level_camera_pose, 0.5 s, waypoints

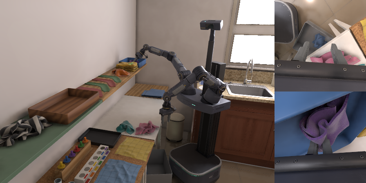R -34 456 2372, -64 76 -9, -32 -37 -87, 10. L 252 798 1527, 0 100 -1, -86 0 -52, 55. Base. Camera 1670, 0 33 94, 100 -1 0
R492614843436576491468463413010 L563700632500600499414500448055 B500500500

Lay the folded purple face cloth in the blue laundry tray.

R492615844435576491468462413025
